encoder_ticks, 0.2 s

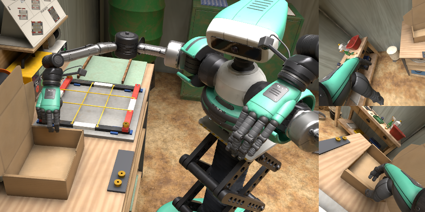R joints 100 57 -88 70 116 -67 -49, 609 -308 964, 0 0 -100, 54 84 0, 32, tips 15 23 125, 24 70 126, 6 70 125, -10 40 66, -22 39 60. L joints 116 66 -48 104 88 -115 34, 413 323 1268, 0 0 -100, -100 0 0, 96, tips 15 12 123, 21 -106 124, 4 -106 125, -13 -107 122, -28 -104 102. Torso joints 219. Base. Camera 933 633 1701, -53 -64 -55, -80 59 9
3189,2695,1047,2845,3373,1284,1493,32,15,23,125,24,70,126,6,70,125,-10,40,66,-22,39,60,3367,2803,1506,3227,3045,741,2434,96,15,12,123,21,-106,124,4,-106,125,-13,-107,122,-28,-104,102,219,0,0,2048

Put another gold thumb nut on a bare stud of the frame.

3224,2722,1046,2924,3329,1299,1616,32,15,23,125,24,70,126,6,69,125,-10,40,65,-21,39,59,3367,2803,1506,3227,3045,741,2434,96,15,12,123,21,-106,124,4,-106,125,-13,-107,122,-28,-104,102,219,0,0,2048
